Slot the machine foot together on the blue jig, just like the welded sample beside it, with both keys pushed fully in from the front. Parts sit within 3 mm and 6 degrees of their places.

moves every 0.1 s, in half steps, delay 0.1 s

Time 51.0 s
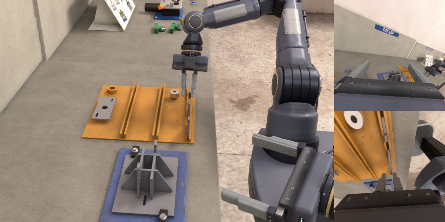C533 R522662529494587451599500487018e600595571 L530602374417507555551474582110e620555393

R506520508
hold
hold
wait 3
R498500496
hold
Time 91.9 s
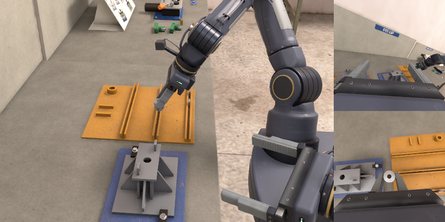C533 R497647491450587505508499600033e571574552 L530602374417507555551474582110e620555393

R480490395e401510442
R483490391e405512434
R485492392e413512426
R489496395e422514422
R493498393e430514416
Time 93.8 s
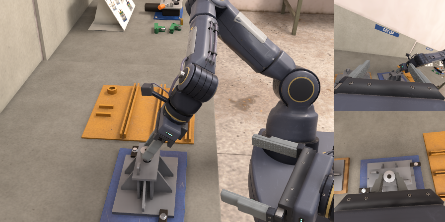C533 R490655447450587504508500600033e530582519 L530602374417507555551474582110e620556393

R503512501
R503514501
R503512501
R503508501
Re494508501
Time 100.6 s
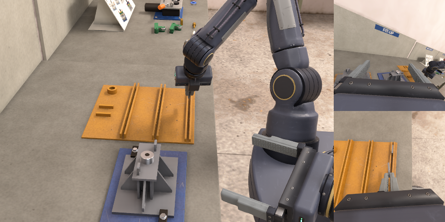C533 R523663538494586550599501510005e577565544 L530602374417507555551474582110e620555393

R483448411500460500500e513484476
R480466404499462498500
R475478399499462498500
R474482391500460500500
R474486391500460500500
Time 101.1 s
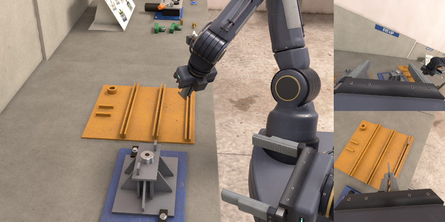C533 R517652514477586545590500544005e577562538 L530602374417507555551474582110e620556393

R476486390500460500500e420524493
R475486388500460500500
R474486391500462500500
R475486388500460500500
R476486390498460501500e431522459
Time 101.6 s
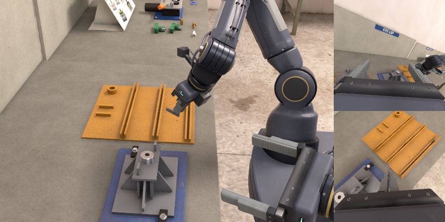C533 R510648484463586534568500573005e556567534 L530602374417507555551474582110e620555393

R476488390498460501500e433524454
R475492388499460498500e435526446
R476496390500460500500e440526442
R474498391498460501500e446526441
R473500389498460501500e450526439
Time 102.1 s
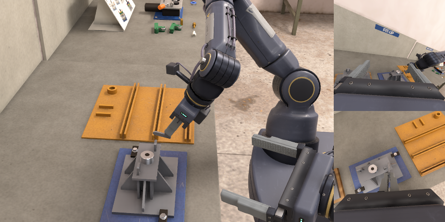C533 R503646452453587517534500594005e536575517 L530602374417507555551474582110e620555393

R476504395498462501500e457528441
R484524423498466501500e465530459
R492544455500474500500e470530479
R496542482500484500500
R500526496
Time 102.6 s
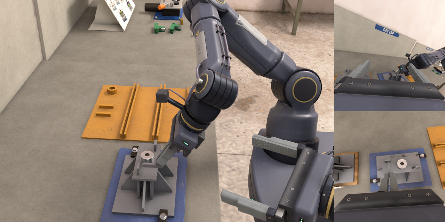C533 R499652434451587505509499600005e528581507 L530602374417507555551474582110e620556393

R502512504
hold
hold
R503498501
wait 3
R502500504
hold
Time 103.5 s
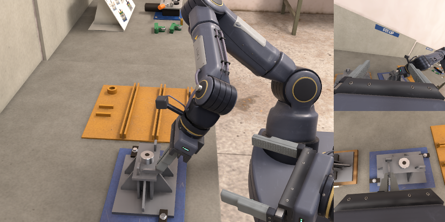C533 R499655434451587504508500600005e526583507 L530602374417507555551474582110e620555393

hold
hold
R498500501501500502500
R495502503502502504500
R492502502
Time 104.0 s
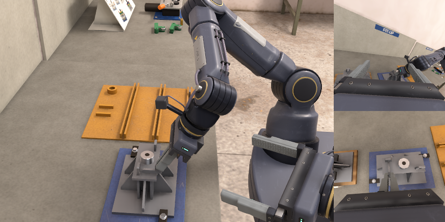C533 R498655434450586505508499600005e526583507 L530602374417507555551474582110e620555393

R492500502
R492500502
R493500503
hold
R499498503
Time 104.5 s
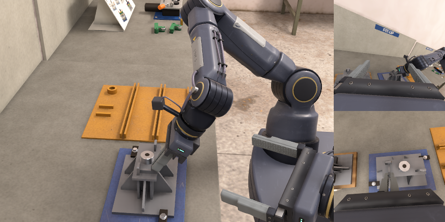C533 R496655435449586505508499600005e526583507 L530602374417507555551474582110e620555393

hold
hold
R492500502
R482500504
R478500504
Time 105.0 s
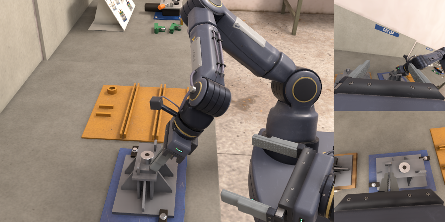C533 R494655435449586505509499600005e526583507 L530602374417507555551474582110e620555393

R478500504
R481500502
R486500502500500500511
R492500502
hold
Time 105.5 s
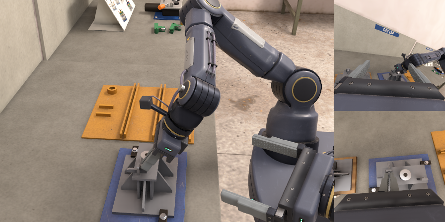C533 R489655435450586505509499600005e525584507 L530602374417507555551474582110e620555393

hold
hold
hold
hold
hold
R505494502
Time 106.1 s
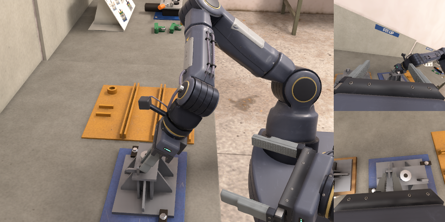C533 R489656435450586505509499600016e525584507 L530602374417507555551474582110e620555393

R517476503e508492507
R528458513500502500500e517480514
R534464546500514500500e527472529
R537480580500528500500e536468545
R534492603500538500500e544470557
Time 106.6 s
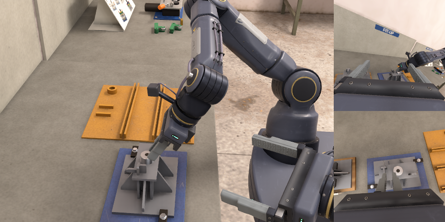C533 R495649441450586509515499599016e529581511 L530602374417507555551474582110e620555393

R533496610500538500500e549472559
R534500612500538500500e555474561
R534502612500540500500e558474559
R532506613500540500500e563476555
R530510612499538498500e566478551
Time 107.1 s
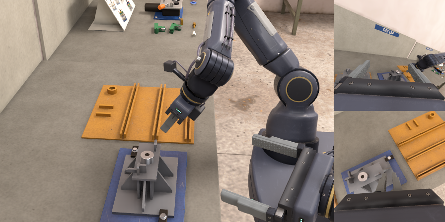C533 R504649473456586526551500586016e546572529 L530602374417507555551474582110e620556393

R527516611501538497500e563482546
R526518609502538499503e561484538
R526520609500538500500e563484532
R526520609500538500500e564484528
R527522611500540500500e563486522
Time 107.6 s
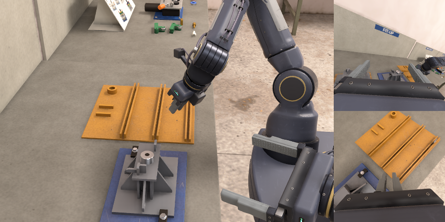C533 R510654499467587538575500566016e559568538 L530602374417507555551474582110e620555393

R526522609500538500500
R527522611500538500500
R526520609502538499500
R526520609502538499500
R526520609500538500500e533500509
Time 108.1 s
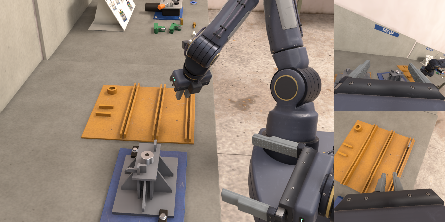C533 R517660528482587547593499536019e575564542 L530602374417507555551474582110e620555393

R527522606501538502500
R527522606501538502500
R526520605500538500500
R526520598500536500500
R519528570500526500500
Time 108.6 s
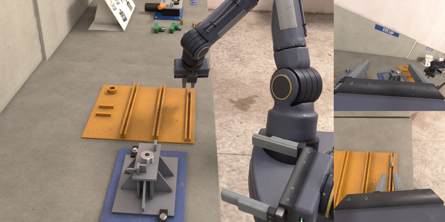C533 R523666556499587550600500502019e582565545 L530602374417507555551474582110e620555393

R510532541502514499500e492524530
R505520515502506499500
hold
hold
hold
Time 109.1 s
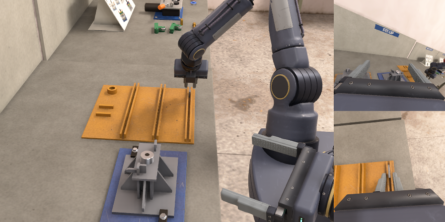C533 R526671565505587550600499492019e580569550 L530602374417507555551474582110e620555393

hold
R500500500
R500510500501500502500
R500526500
R499534498499498503500
R499530498
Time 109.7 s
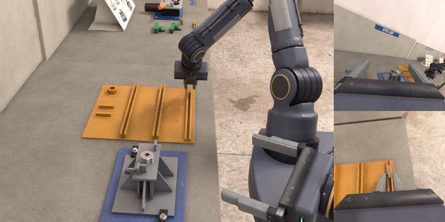C533 R526673565504586550600500492019e579571551 L530602374417507555551474582110e620556393

R502518499501500502500
R502508499
hold
hold
R502498499500500500481
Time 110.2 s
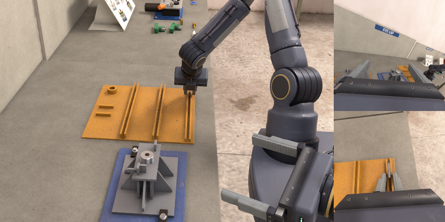C533 R525678565503587550600501493019e577573553 L530602374417507555551474582110e620555393

hold
hold
hold
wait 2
R500486496500498500500
R498466490500494500500
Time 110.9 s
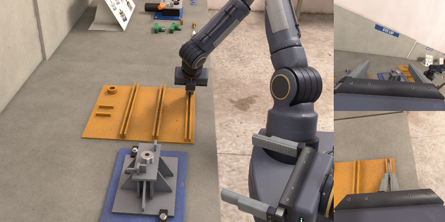C533 R525678565503587550600501493005e577573553 L530602374417507555551474582110e620556393

R495444476500486500500
R492432455500474500500
R490428436500464500500
R491436427500460500500
R491448423499460498500
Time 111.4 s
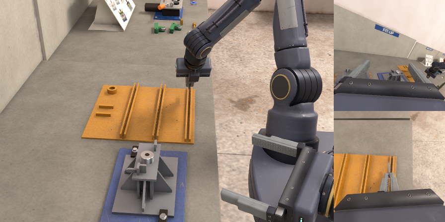C533 R524664556494586550599501510005e585563542 L530602374417507555551474582110e620555393

R488464417499462498500
R486474407500460500500
R484486404500460500500
R485488401500460500500e491502504
R485490401499462498500e483508515
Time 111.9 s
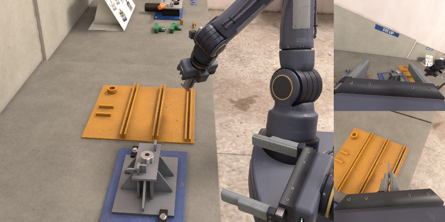C533 R521655533477586545589501545005e590556531 L530602374417507555551474582110e620556393

R486490403498462501500e474510516
R486492398498460501500e463516519
R486490398500460500500e448518522
R485492401499462498500
R486490398500462500500
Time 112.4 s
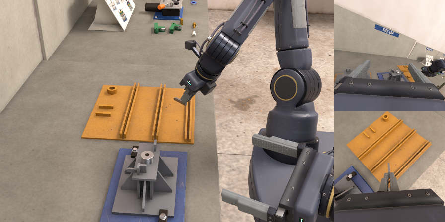C533 R517653507463586534568500573005e582559536 L530602374417507555551474582110e620555393

R486490398500462500500
R487490400500460500500
R487492400499460498500
R486496403497462499500e424526482
R482500398498460501500e417532472
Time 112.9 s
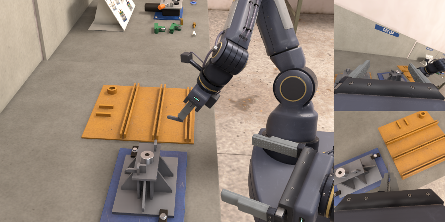C533 R513650480454587519538499593005e563565535 L530602374417507555551474582110e620555393

R481506405500462500500e421530466
R484512422500470500500e436528466
R490516445498478501500e452522473
R495518476e474514486
R500514496e487508495
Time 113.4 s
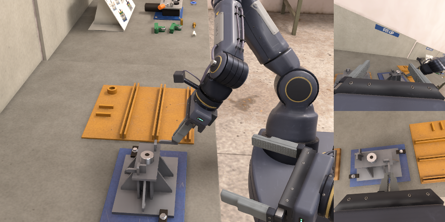C533 R509653458451587505509500600005e544572528 L530602374417507555551474582110e620556393

R503508501e497504499
hold
hold
hold
R495500503503500501500
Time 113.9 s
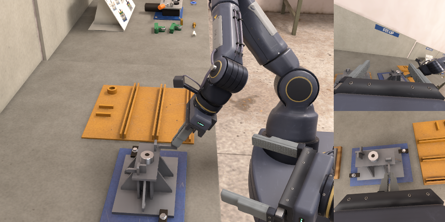C533 R509655458450587504508500600005e542573527 L530602374417507555551474582110e620555393

R488500503
R486500502
R487500501
hold
R498498501
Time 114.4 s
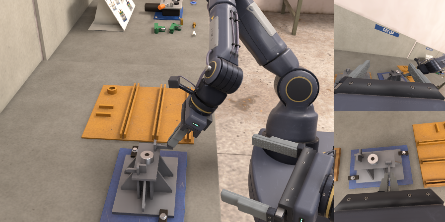C533 R506655458451587505508499600005e542574527 L530602374417507555551474582110e620556393

hold
hold
R490498502
R481498502
R477498502
R478498504
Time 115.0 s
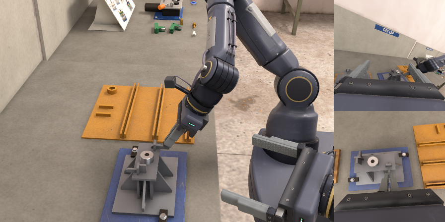C533 R503655458450587505508499600005e541574527 L530602374417507555551474582110e620555393

R481498502
R486498502500500500511
hold
hold
hold
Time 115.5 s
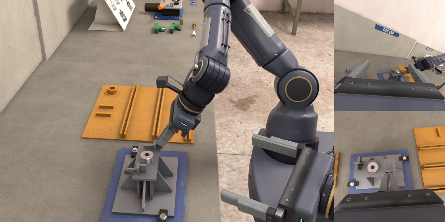C533 R499655459451587505508499600007e540576527 L530602374417507555551474582110e620555393

hold
hold
R503496501
R511482499
R520466500e520486506
R536450506e539474513
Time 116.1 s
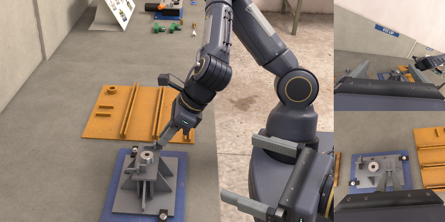C533 R500653458450587505508499600016e541575528 L530602374417507555551474582110e620555393

R549442515e558466520
R557438522e574460523
R556444527e582464524
R546456523e571472520
R534468517
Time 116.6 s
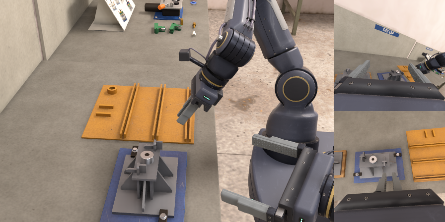C533 R513638463450586505508499600016e557566533 L530602374417507555551474582110e620556393

R519482509
hold
hold
hold
hold
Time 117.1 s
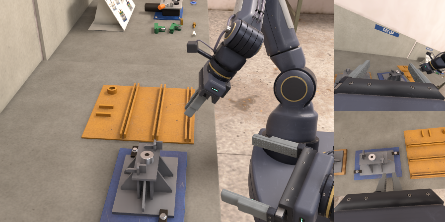C533 R516635465450587505508499600016e565563534 L530602374417507555551474582110e620555393

hold
hold
hold
hold
hold
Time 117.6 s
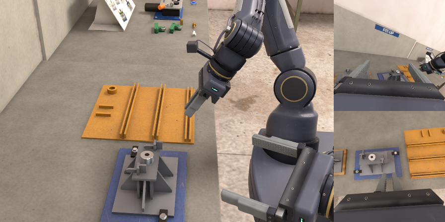C533 R516635465450587505508499600016e565563534 L530602374417507555551474582110e620555393

hold
hold
hold
hold
hold
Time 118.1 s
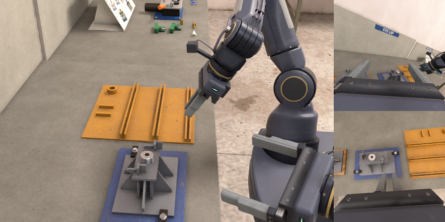C533 R516635465450587505508499600016e565563534 L530602374417507555551474582110e620555393

done
